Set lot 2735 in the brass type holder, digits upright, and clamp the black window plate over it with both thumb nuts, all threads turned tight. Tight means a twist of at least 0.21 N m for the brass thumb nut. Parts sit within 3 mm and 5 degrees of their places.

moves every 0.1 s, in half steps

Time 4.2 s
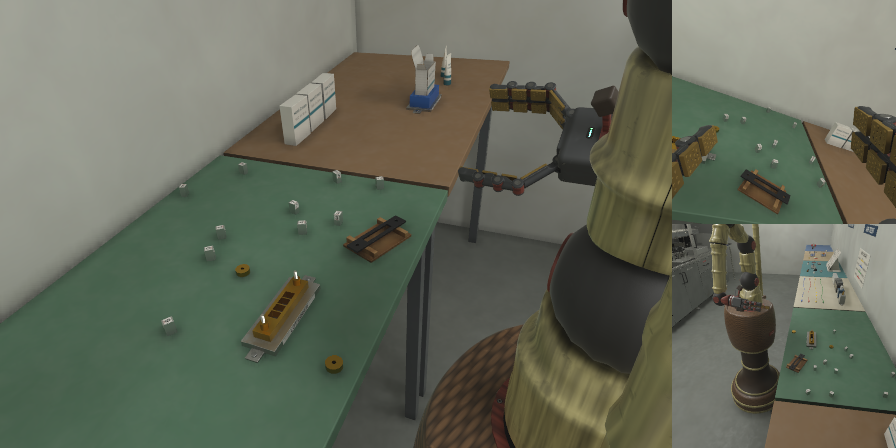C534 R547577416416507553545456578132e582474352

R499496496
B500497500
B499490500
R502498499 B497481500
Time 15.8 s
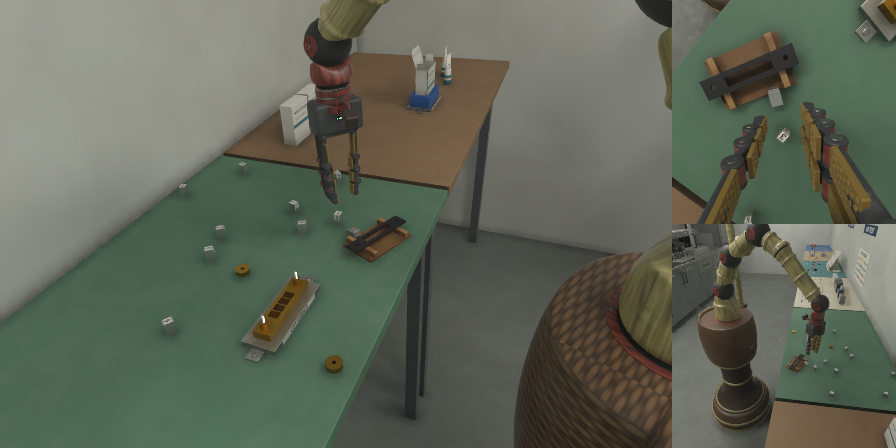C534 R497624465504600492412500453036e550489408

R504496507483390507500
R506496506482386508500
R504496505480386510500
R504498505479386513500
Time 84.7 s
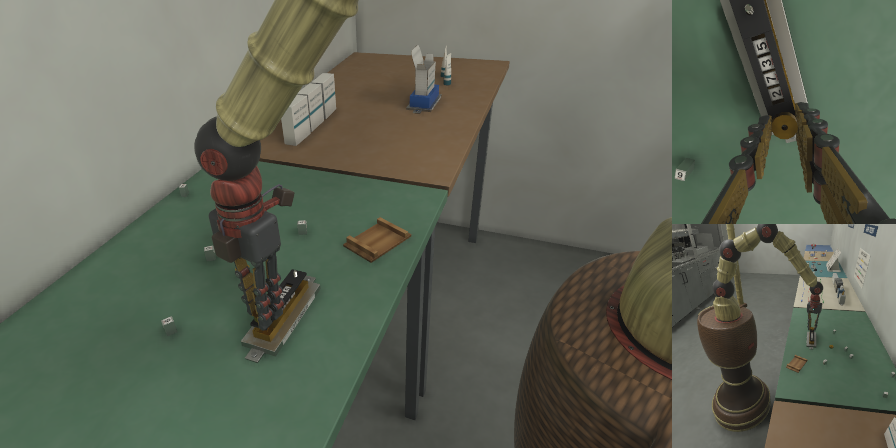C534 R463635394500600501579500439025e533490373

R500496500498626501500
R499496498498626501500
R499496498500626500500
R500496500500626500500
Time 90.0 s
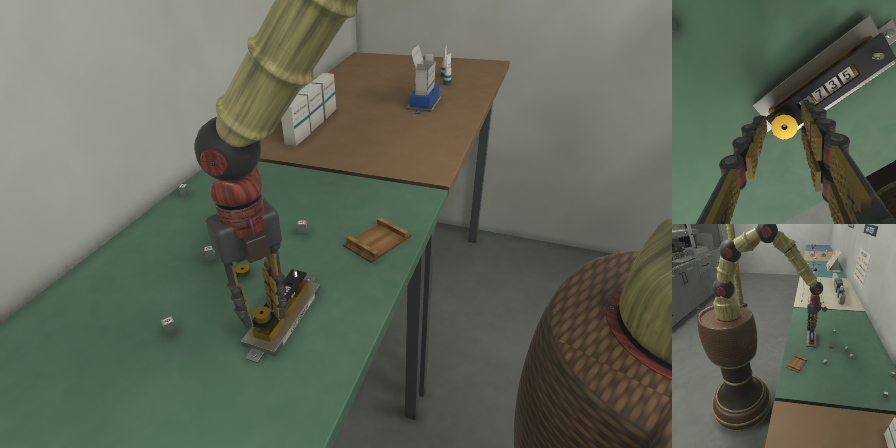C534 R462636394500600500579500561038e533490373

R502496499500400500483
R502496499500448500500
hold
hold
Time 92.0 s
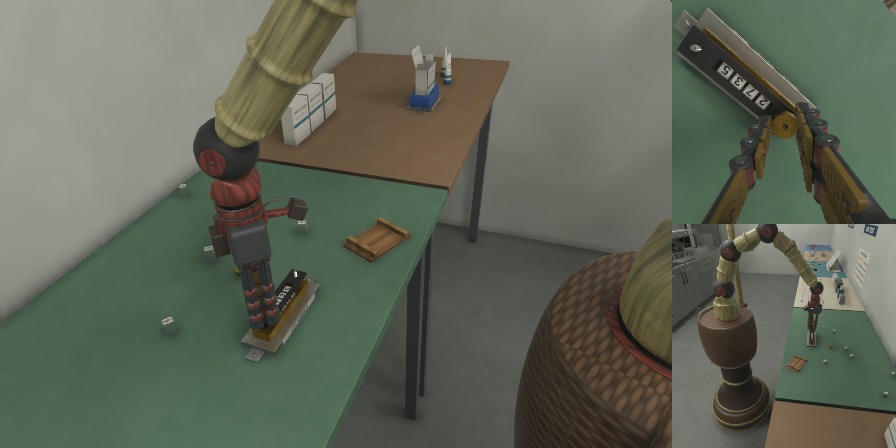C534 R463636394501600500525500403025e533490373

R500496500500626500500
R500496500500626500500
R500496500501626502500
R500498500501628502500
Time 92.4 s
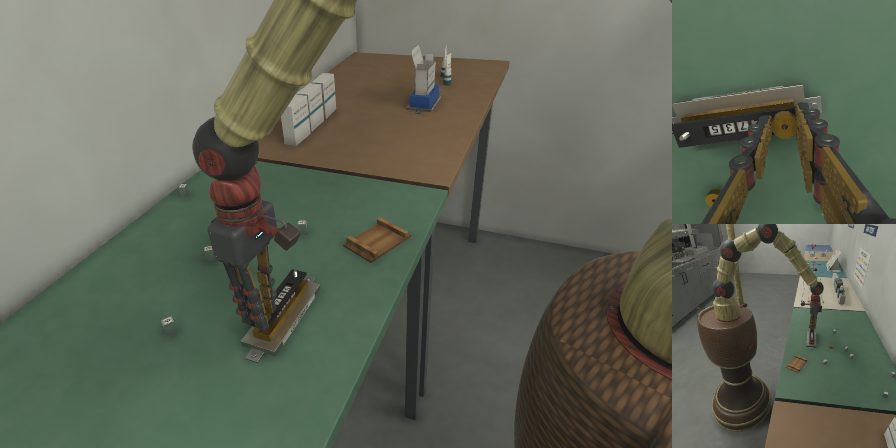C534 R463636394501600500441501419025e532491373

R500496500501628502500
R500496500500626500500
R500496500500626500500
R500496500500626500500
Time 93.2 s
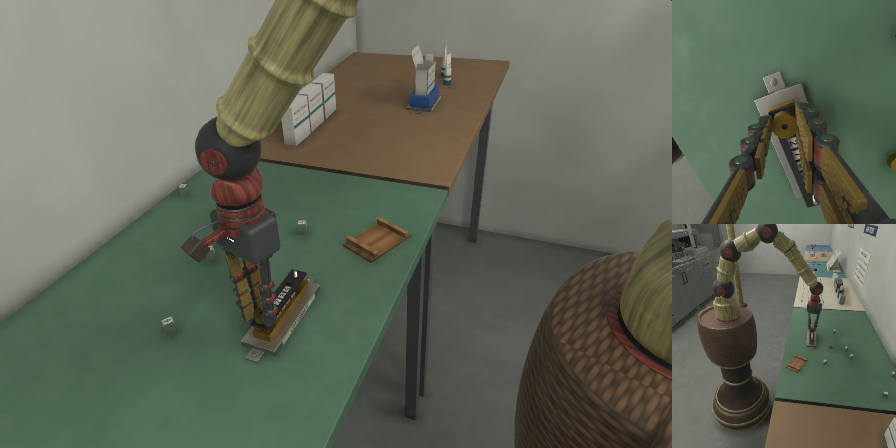C534 R463636394500600499433500574025e533490373

R501496502500626500504
R501496502500626500500
R501496502499600498500
R501496502500554500500
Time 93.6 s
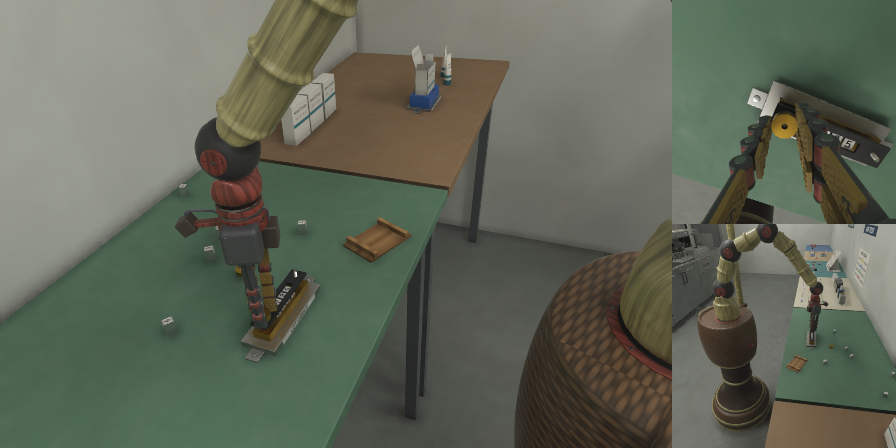C534 R463636394500600499503501600025e533490373

hold
hold
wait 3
R501496502500498500511
hold
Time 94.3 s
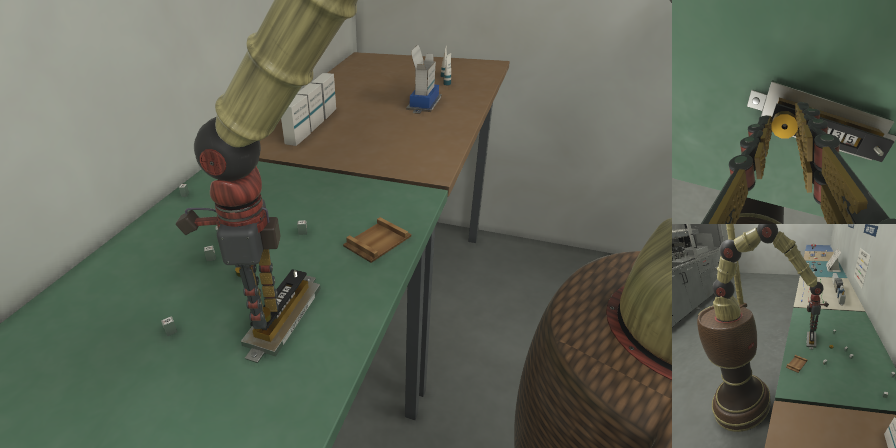C534 R463636394500600499506501600026e532490373

hold
hold
hold
hold
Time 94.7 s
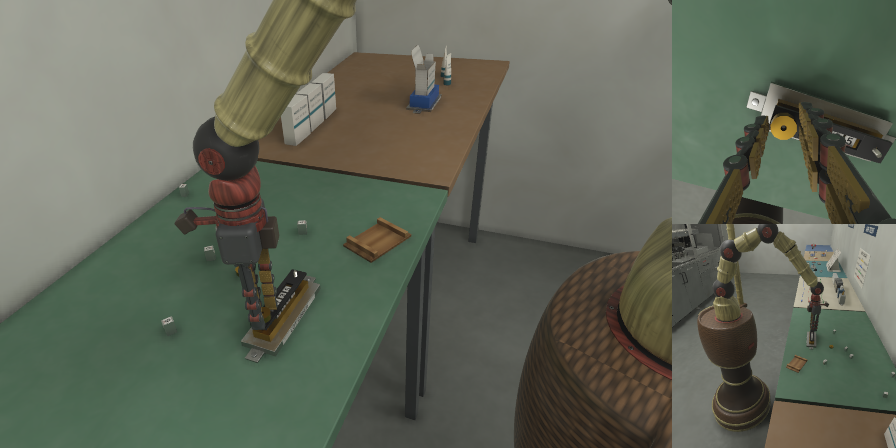C534 R462636394500600500505500600033e532491373

hold
hold
R504496499501474502500
R504496501501426502500
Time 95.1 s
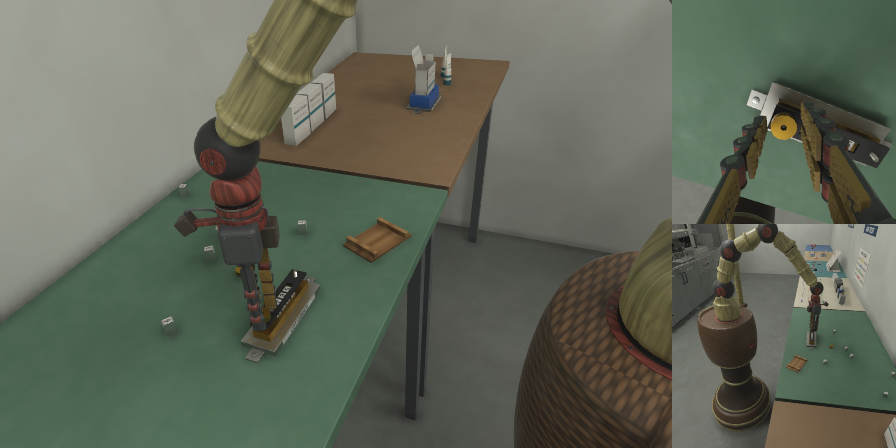C534 R462636394500600500493500600037e533490373

R504496501500390500500
R503498501500376500500
R502498499501374502500
R502496499501374502500
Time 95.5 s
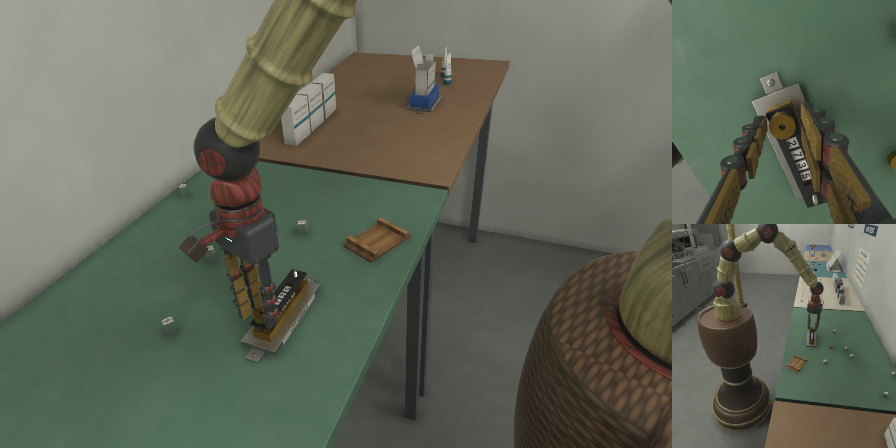C534 R462636394500600500420500559037e532491373

R504496499500374500500
R504496499500374500500
R504498501500374500500
R503496501501374502500
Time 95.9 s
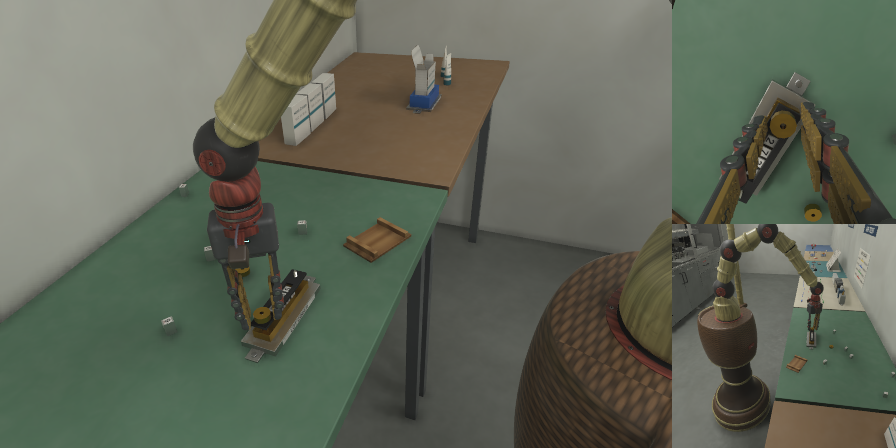C534 R462636394501600500403501475037e532491373

R503496501501374502500
R502496499500374500500
R504496499500374500500
R502496499500374500500
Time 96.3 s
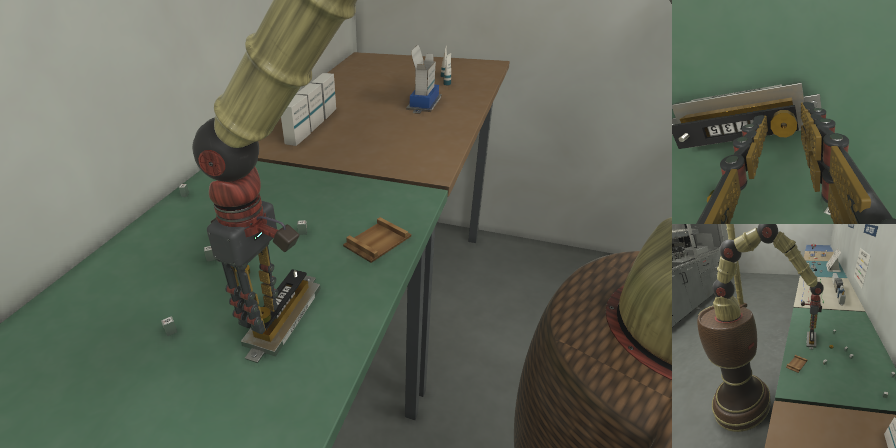C534 R462636394500600500458500409037e532491373

R502496499501374502500
R502496499501374502500
R504496499500374500500
R504496501500376500500
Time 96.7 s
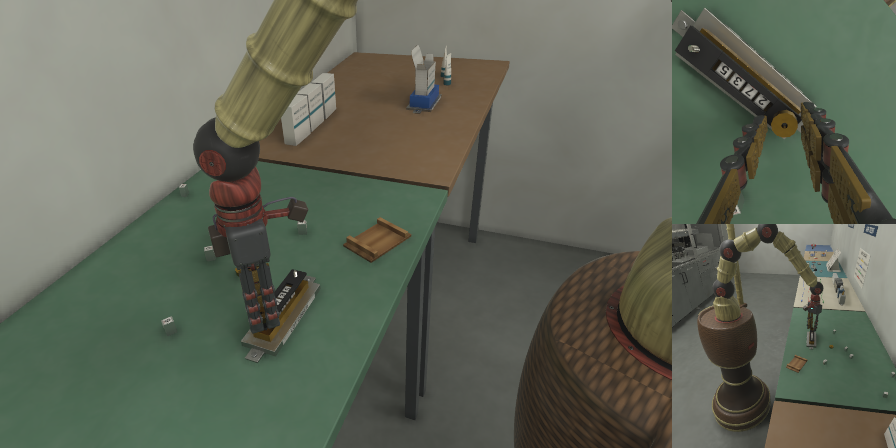C534 R462636394500600500544500410037e533490373

R503498501500376500500
R503498501501374502500
R502496499501374502500
R504494499500374500500
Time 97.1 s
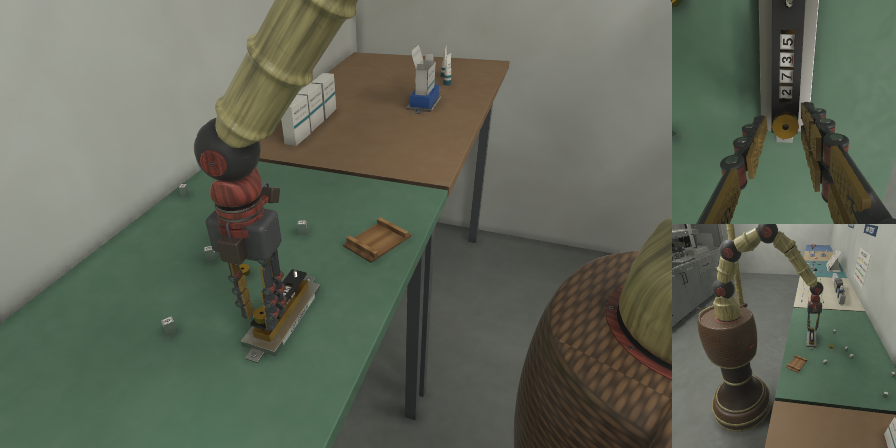C534 R462636394500600500597500477037e533491373

R504496499500374500500
R502498499501374502500
R502498499501374502500
R503496501500374500500
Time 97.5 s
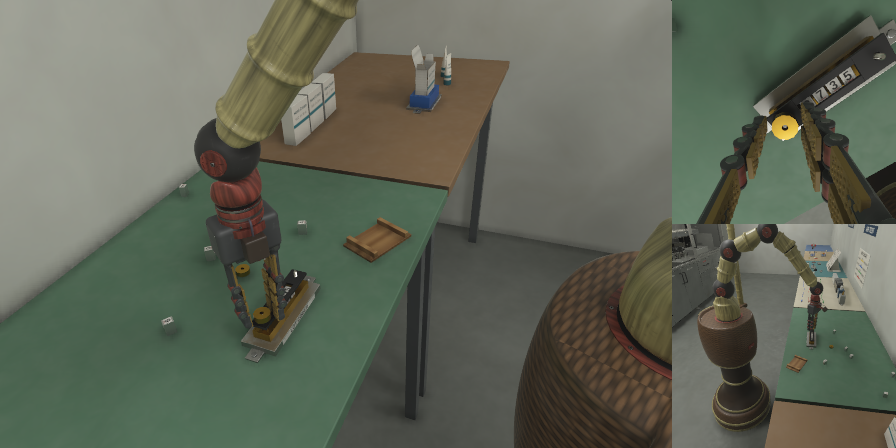C534 R462636394500600500579500561037e533491373

R504494501500400500483
R504496499500448500500
R504496499
hold
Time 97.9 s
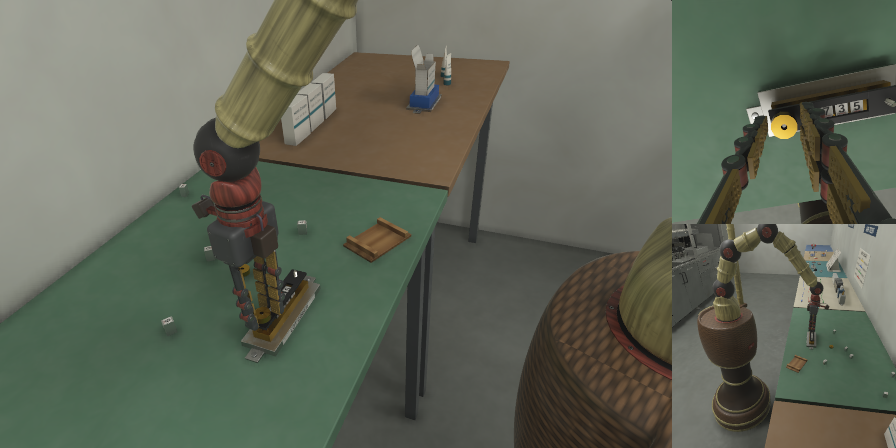C534 R462636394500600500555500584032e533491373

hold
hold
hold
hold
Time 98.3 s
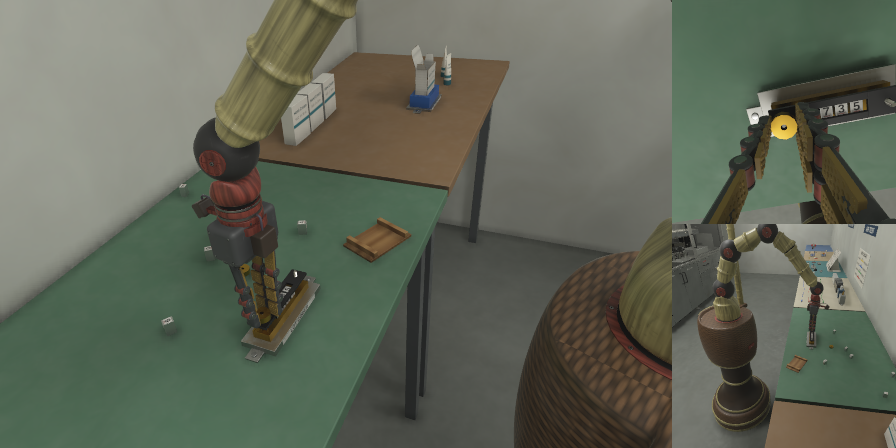C534 R462636394500600500555500584026e533491373

R502496499498526501493
R502496499498572501500
R502496499500610500500
R502496499500624500500
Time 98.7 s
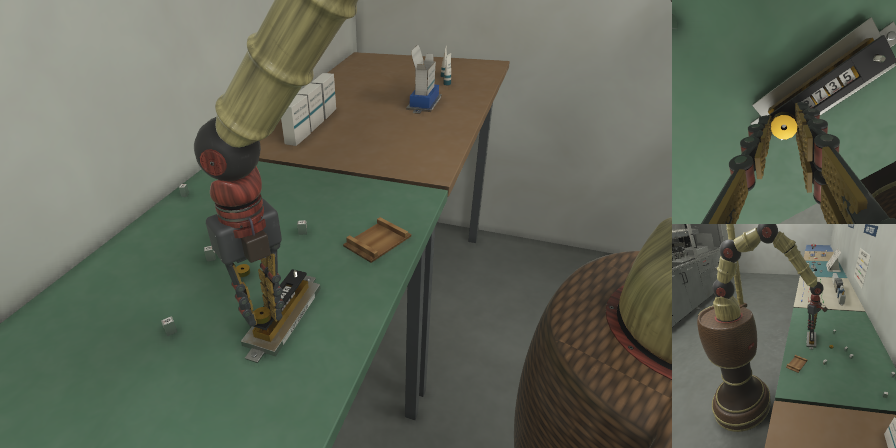C534 R462636394500600500590500544025e533491373

R502496499500626500504
R502496499500626500500
R502496499500626500500
R500496500500626500500
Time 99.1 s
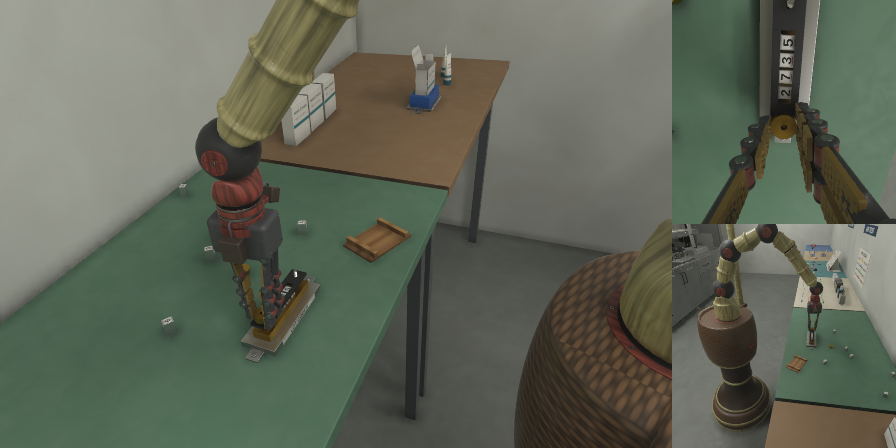C534 R463636394500600500591500458025e533490373

R500496500500626500500
R500496500500626500500
R500496500498626501500
R500496500498626501500
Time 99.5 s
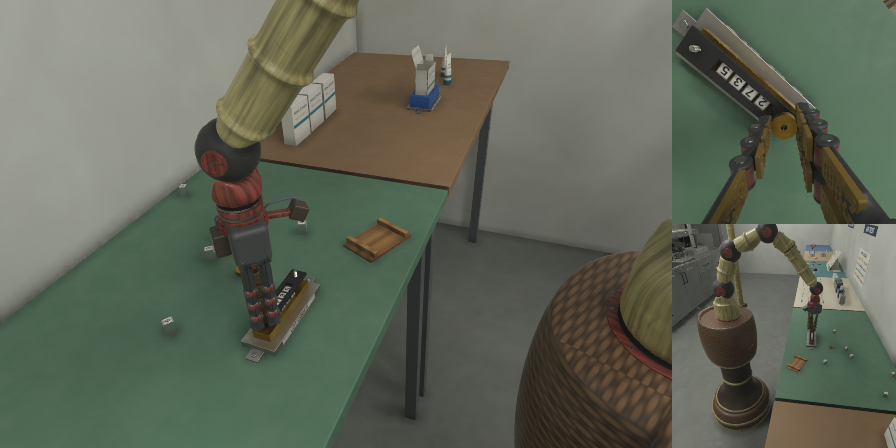C534 R463636394500600500525500403025e533491373

R498496501500626500500
R498496501500626500500
R498496501500628500500
R499496503501628502500
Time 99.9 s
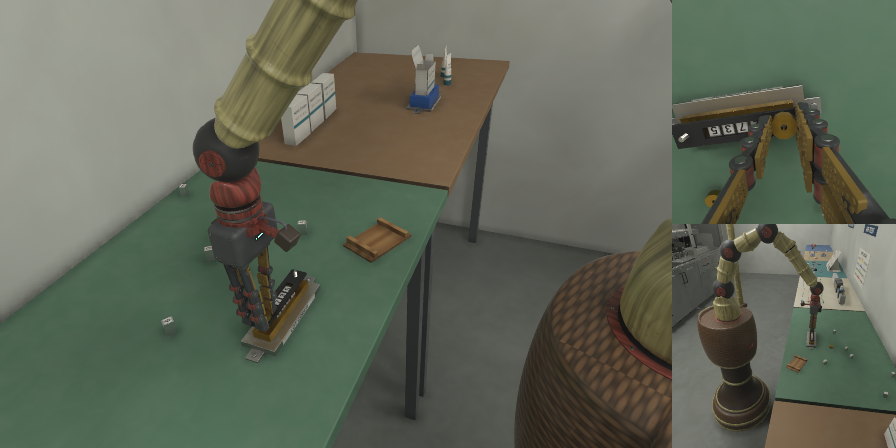C534 R463636394501600500441501420025e532491373

R499496503501626502500
R499496503501626502500
R501496502500626500500
R501496502500626500500
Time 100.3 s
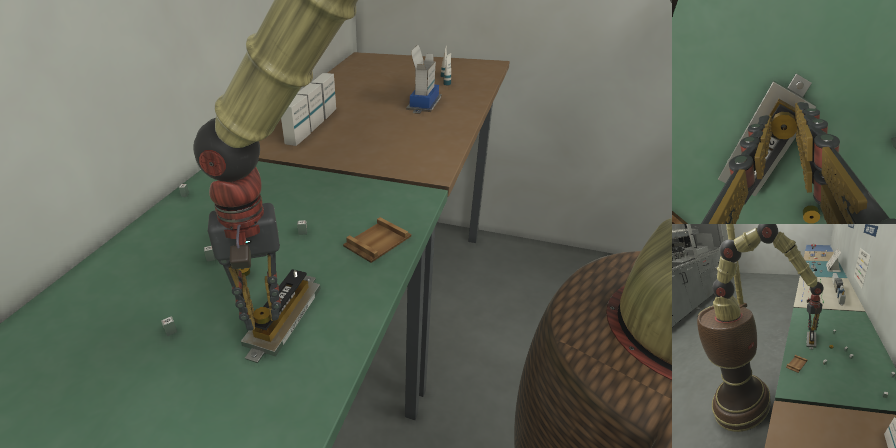C534 R463636394501600499400501495025e532491373

R501496502500626500500
R501496502502626499500
R501496502502626499500
R501496502500626500500
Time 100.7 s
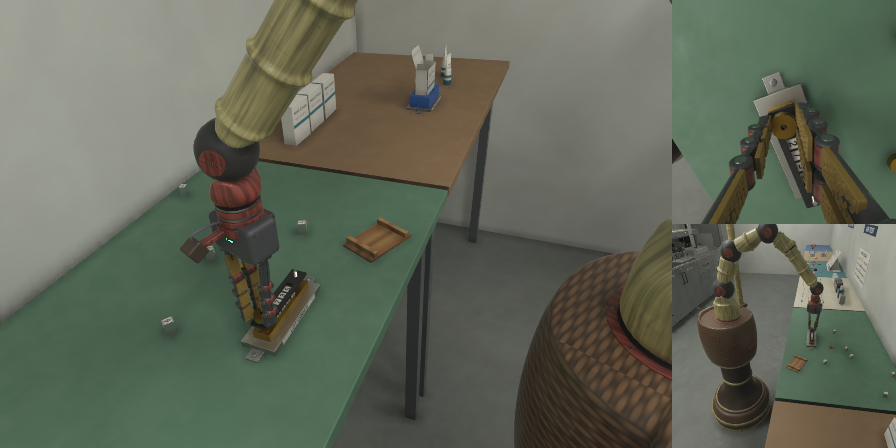C534 R462636394500600500433500574025e532491373

R503496501500626500500
R503496501500626500500
R503496501500600500500
R503496501500554500500
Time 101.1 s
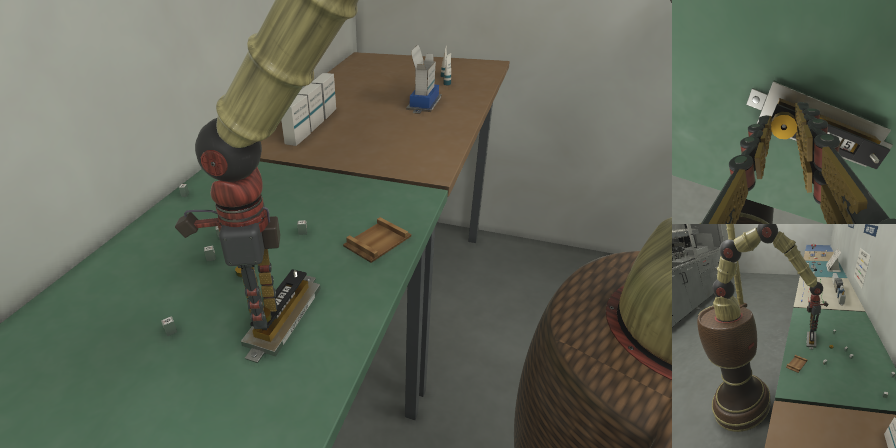C534 R462636394500600500503500600025e533490373

hold
hold
hold
R503496501500498500512
hold
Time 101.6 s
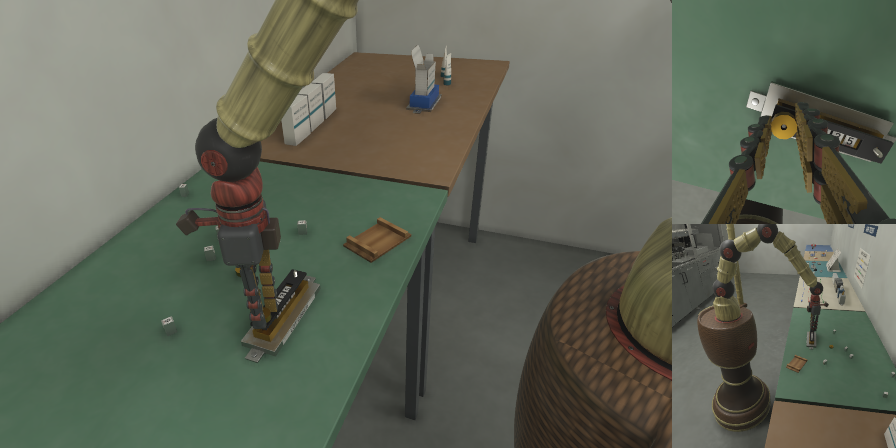C534 R462636394500600500505500600026e533490373

hold
hold
hold
hold
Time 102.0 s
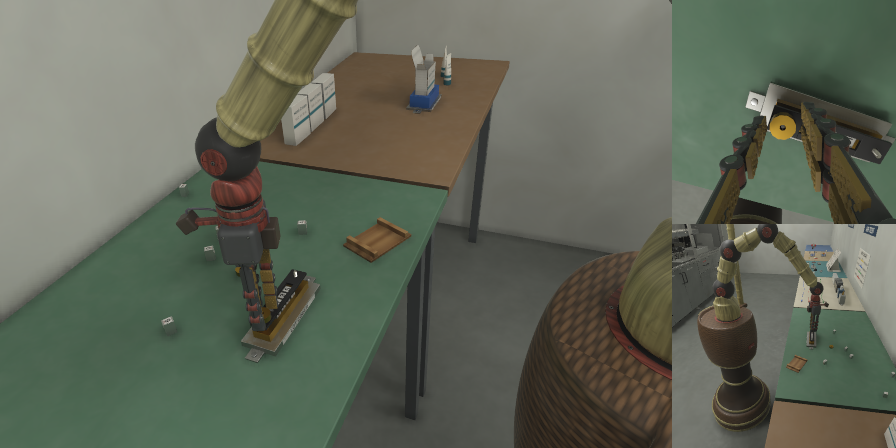C534 R462636394500600500505500600038e533490373

R504496499500478500500
R504496499500436500500
R502496499500402500500
R502498499500390500500
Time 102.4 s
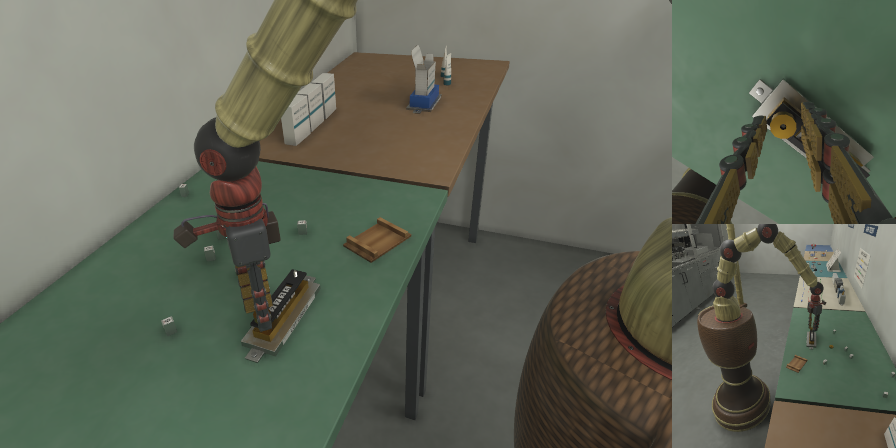C534 R462636394500600500458500591038e532491373

R502498499501388502500
R504496499501388502500
R504496501500388500500
R504496501500390500500
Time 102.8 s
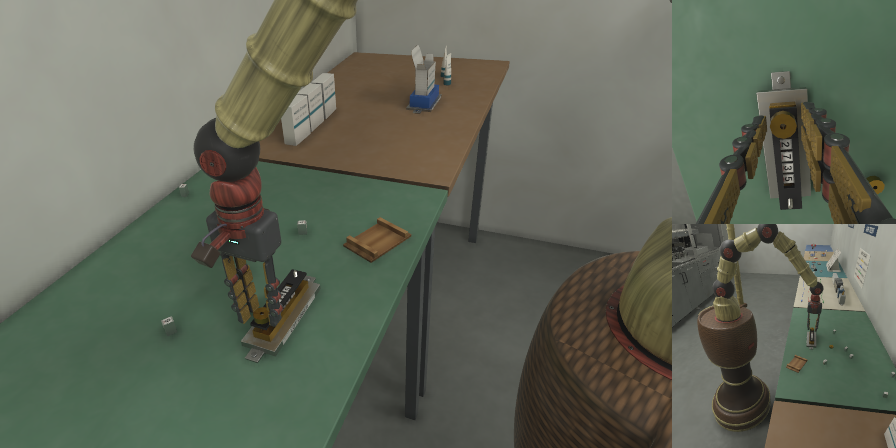C534 R462636394500600500406500534038e532491373

R503496501500412500483
R502496499500454500500
hold
hold
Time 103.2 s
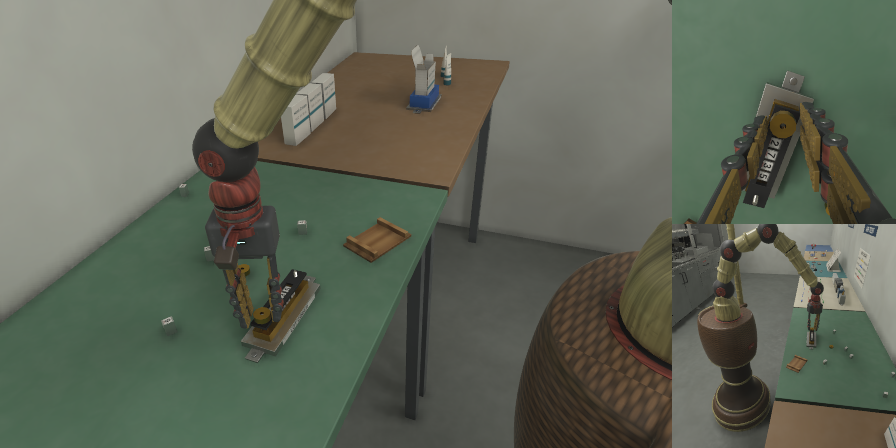C534 R462636394501600500400501505032e532491373

hold
hold
hold
hold
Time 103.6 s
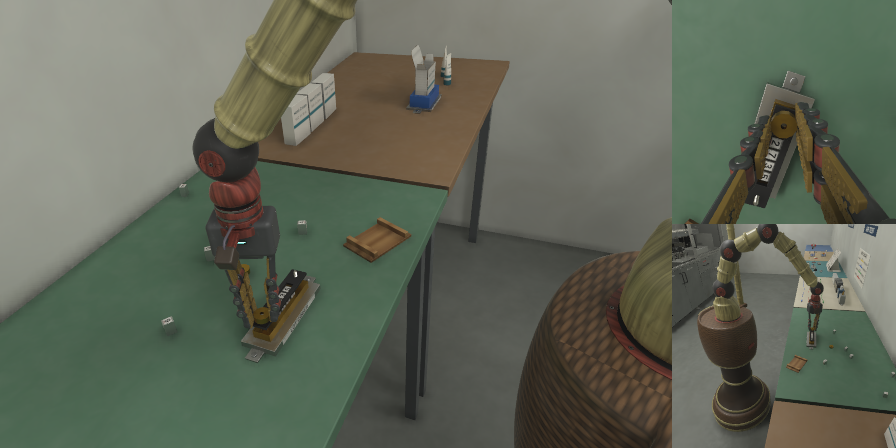C534 R463636394501600500400501505026e532491373

R500496500501522502493
R500496500501562502500
R500496500501594502500
R500496500500608500500
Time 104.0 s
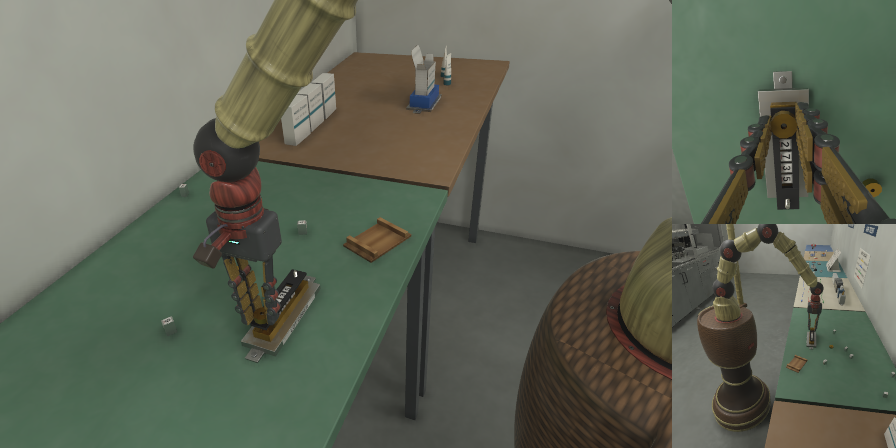C534 R463636394501600500413501549025e532491373

R500496500500610500500
R500496500500610500500
R500496500501586502504
R500496500501546502500
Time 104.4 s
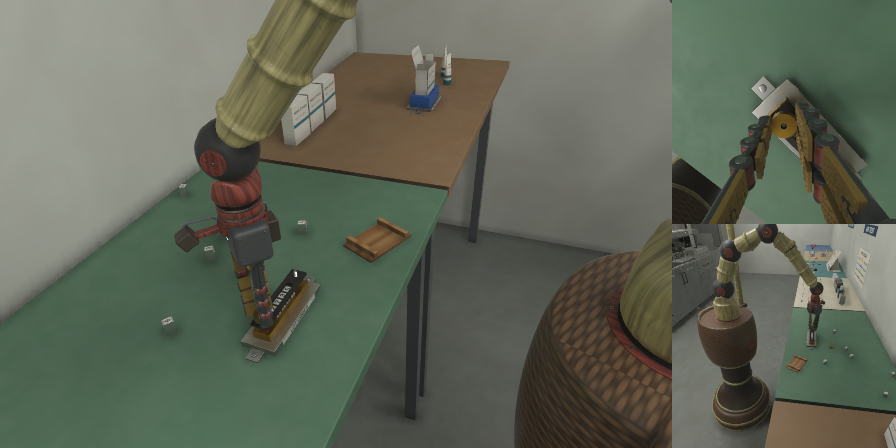C534 R463636394500600500460500592025e532491373

hold
hold
hold
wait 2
R500496500500500500513
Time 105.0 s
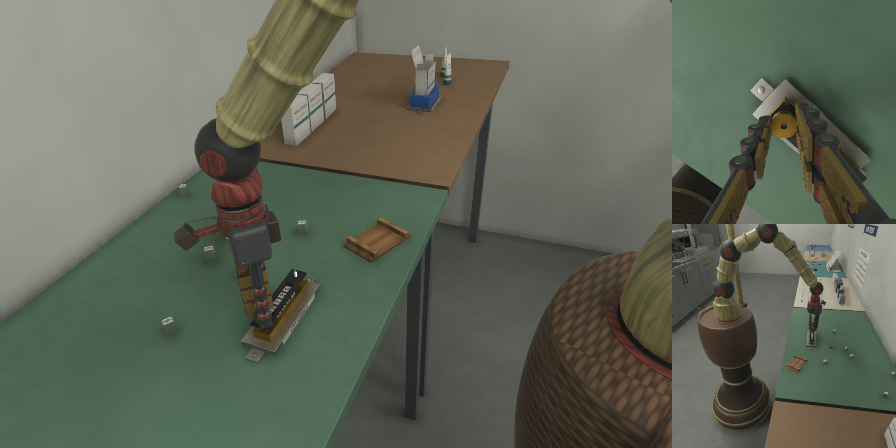C534 R463636394500600500463500593025e532491373

hold
hold
hold
R505488503501500504507
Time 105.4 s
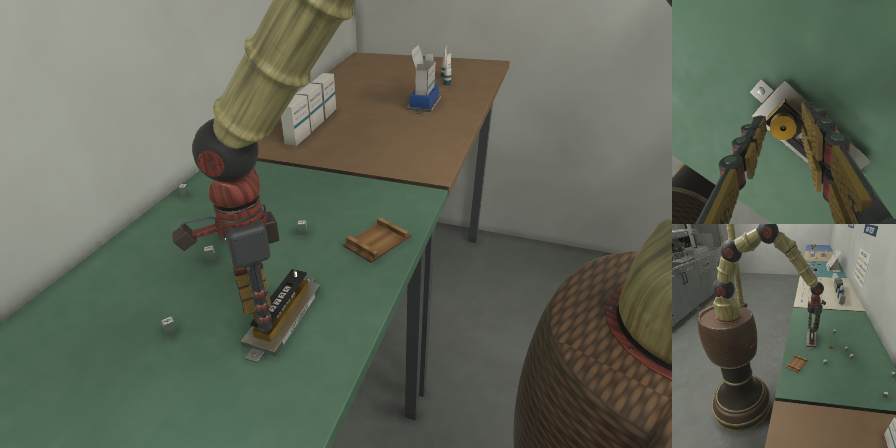C534 R462636394501600500462500593039e532491373

R503474503503496510500
R499460511507484515500
R494452521511468522500
R488458535517446526500
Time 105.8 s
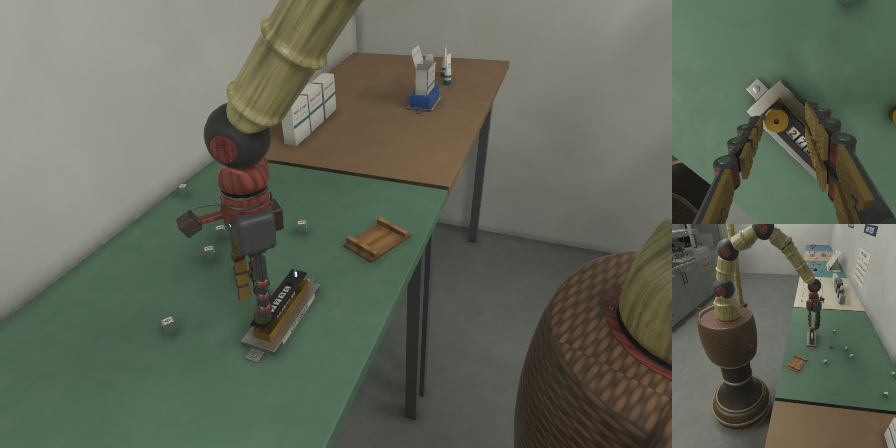C534 R461630396491600504453492588046e539486372

R483476547523428526500
R479492555530414522500
R477498560540408519500
R477496562542406512500
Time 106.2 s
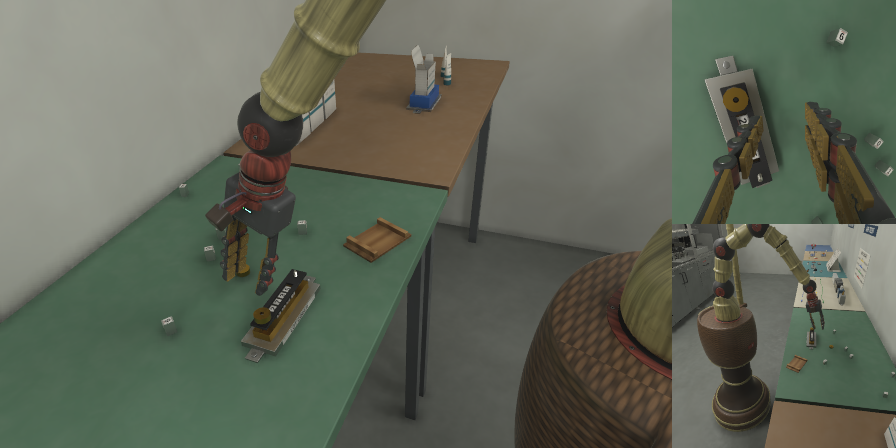C534 R457627407470595511417468545046e544484374

R481496560542406501500
R479494561541406491500
R479496561539406484500
R479496561532406475500
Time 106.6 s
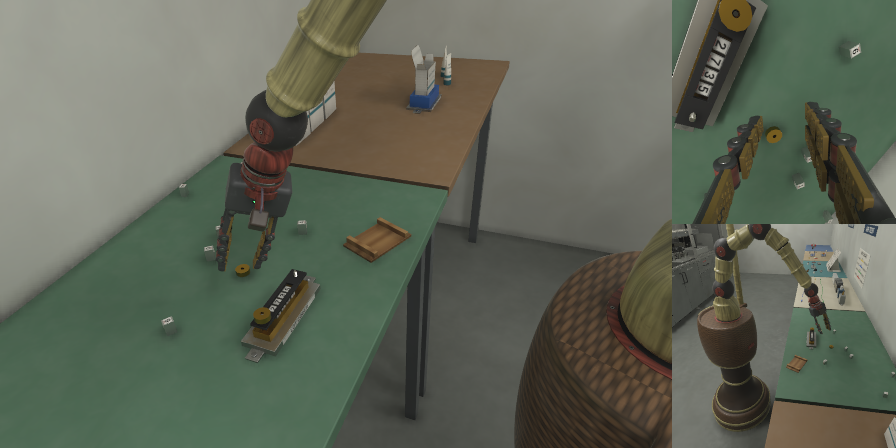C534 R452627419465592515408469475046e542486379

R483496558525406467500
R482496556518406463500
R483498553511408463500
R486510548504416465500
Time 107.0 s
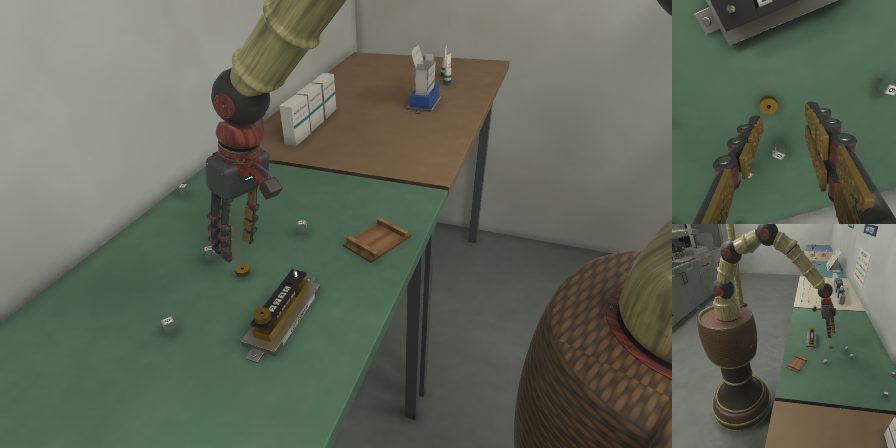C534 R448627431481598509440496420046e534493387

R489534539496430468500
R494550527494450473500
R498554515494470481500
R502538506495486491500
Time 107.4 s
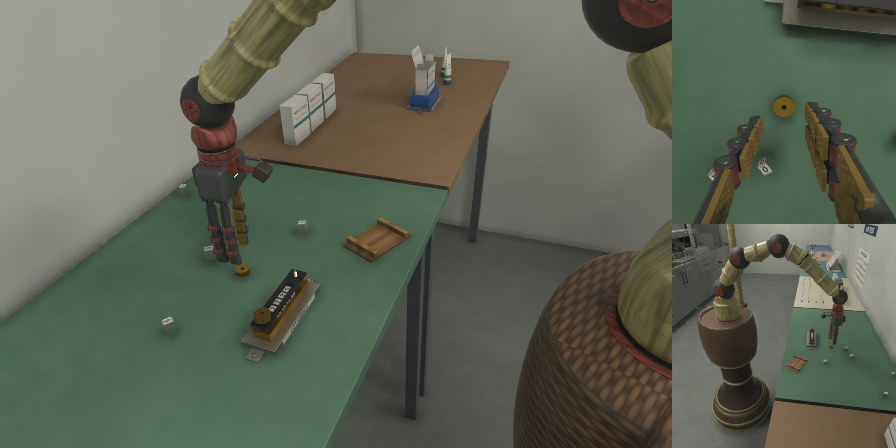C534 R446636437499600501474501403046e523506395

hold
R504498499500500500500
hold
hold
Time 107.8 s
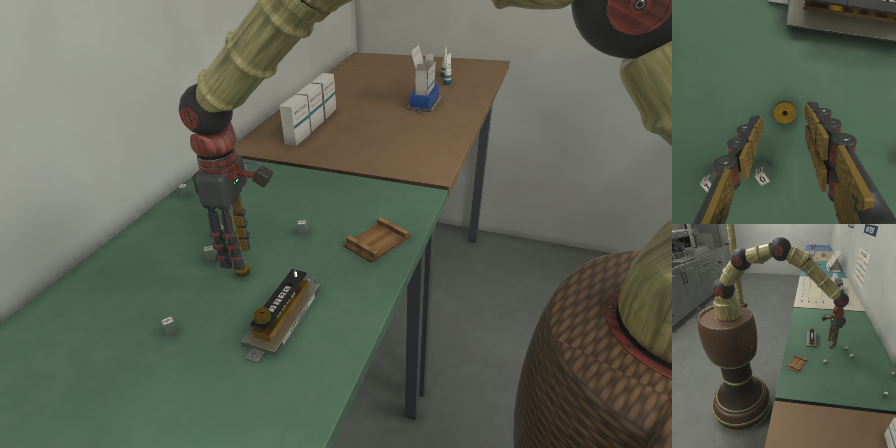C534 R446639437501600500476500403046e522508396

R504512499501500502495
R505526496501498502500
R507534496
R504530499
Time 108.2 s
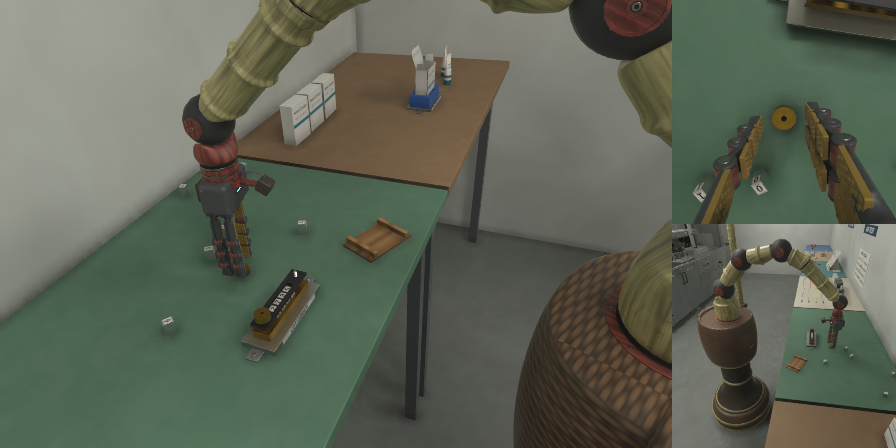C534 R446643437500600500477500403045e521510396

R504524499
R504514499500500500492
hold
R504498501
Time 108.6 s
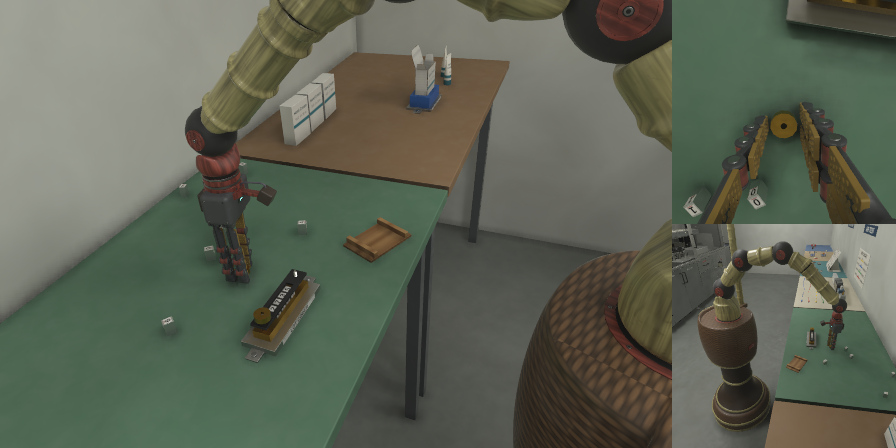C534 R446648437500600500477500403034e520513397

R503496501500500500487
hold
R502496499
hold
